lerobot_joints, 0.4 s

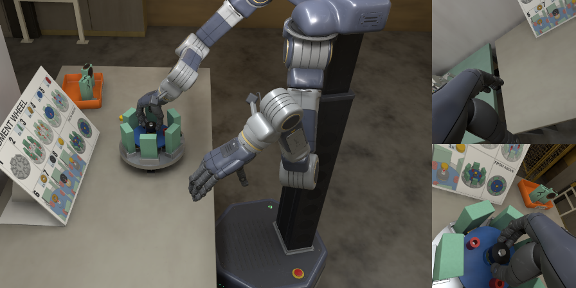R joints 2 44 -70 88 5 -114 103, 456 -20 130, 0 1 -100, 73 -68 -1, 33, tips 15 22 124, 24 71 126, 6 70 126, -10 43 55, -22 41 51. L joints 75 32 -21 120 46 -115 -22, 341 420 274, 0 0 -100, -100 0 0, 96, tips 15 12 123, 21 -106 124, 4 -106 125, -13 -107 122, -28 -104 102. Torso joints 662. Base. Camera 527 1099 987, -19 -74 -64, -98 22 4
{"right_j1.pos": 2.2, "right_j2.pos": 43.9, "right_j3.pos": -70.3, "right_j4.pos": 87.9, "right_j5.pos": 5.2, "right_j6.pos": -114.1, "right_j7.pos": 103.3, "right_grip.pos": 35, "right_thumb_x.pos": 15.4, "right_thumb_y.pos": 21.9, "right_thumb_z.pos": 124.3, "right_index_x.pos": 23.7, "right_index_y.pos": 70.7, "right_index_z.pos": 125.8, "right_middle_x.pos": 5.5, "right_middle_y.pos": 69.8, "right_middle_z.pos": 125.8, "right_ring_x.pos": -10.2, "right_ring_y.pos": 43.4, "right_ring_z.pos": 55.4, "right_little_x.pos": -22.0, "right_little_y.pos": 41.4, "right_little_z.pos": 50.6, "left_j1.pos": 75.1, "left_j2.pos": 31.8, "left_j3.pos": -20.7, "left_j4.pos": 119.7, "left_j5.pos": 46.0, "left_j6.pos": -115.5, "left_j7.pos": -21.9, "left_grip.pos": 100, "left_thumb_x.pos": 15.0, "left_thumb_y.pos": 12.0, "left_thumb_z.pos": 123.1, "left_index_x.pos": 21.1, "left_index_y.pos": -105.7, "left_index_z.pos": 124.2, "left_middle_x.pos": 4.0, "left_middle_y.pos": -106.2, "left_middle_z.pos": 125.3, "left_ring_x.pos": -12.6, "left_ring_y.pos": -106.9, "left_ring_z.pos": 121.5, "left_little_x.pos": -28.2, "left_little_y.pos": -104.4, "left_little_z.pos": 102.2, "t1.pos": 661.8, "forward.pos": 0.0, "left.pos": 0.0, "turn_left.pos": 0.0}

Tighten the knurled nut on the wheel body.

{"right_j1.pos": 19.2, "right_j2.pos": 44.1, "right_j3.pos": -83.6, "right_j4.pos": 99.7, "right_j5.pos": 8.1, "right_j6.pos": -95.6, "right_j7.pos": 78.9, "right_grip.pos": 48, "right_thumb_x.pos": 15.3, "right_thumb_y.pos": 16.1, "right_thumb_z.pos": 124.3, "right_index_x.pos": 23.7, "right_index_y.pos": 77.2, "right_index_z.pos": 125.8, "right_middle_x.pos": 6.0, "right_middle_y.pos": 77.4, "right_middle_z.pos": 125.4, "right_ring_x.pos": -10.2, "right_ring_y.pos": 40.3, "right_ring_z.pos": 60.1, "right_little_x.pos": -21.5, "right_little_y.pos": 39.8, "right_little_z.pos": 55.7, "left_j1.pos": 75.1, "left_j2.pos": 31.8, "left_j3.pos": -20.7, "left_j4.pos": 119.7, "left_j5.pos": 46.0, "left_j6.pos": -115.5, "left_j7.pos": -21.8, "left_grip.pos": 100, "left_thumb_x.pos": 15.0, "left_thumb_y.pos": 12.0, "left_thumb_z.pos": 123.1, "left_index_x.pos": 21.1, "left_index_y.pos": -105.6, "left_index_z.pos": 124.2, "left_middle_x.pos": 4.0, "left_middle_y.pos": -106.2, "left_middle_z.pos": 125.3, "left_ring_x.pos": -12.6, "left_ring_y.pos": -106.9, "left_ring_z.pos": 121.5, "left_little_x.pos": -28.2, "left_little_y.pos": -104.4, "left_little_z.pos": 102.2, "t1.pos": 661.8, "forward.pos": 0.0, "left.pos": 0.0, "turn_left.pos": 0.0}
